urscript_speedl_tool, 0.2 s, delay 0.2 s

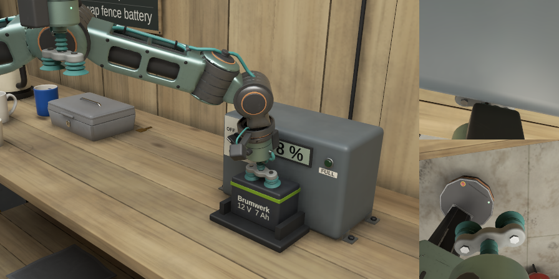R -193 140 627, 0 100 0, 82 0 -58, 40. L 109 409 854, 16 97 17, 74 0 -67, 40. Camera 510, 0 35 94, 100 -1 0

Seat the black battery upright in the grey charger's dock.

speedl(in_tool([0.000, 0.000, 0.000, 0.00, 0.00, 0.00]), a=5) # right
rq_move(0) # right
speedl(in_tool([0.015, -0.014, -0.077, -0.03, 0.37, -0.31]), a=5) # left
rq_move(0) # left
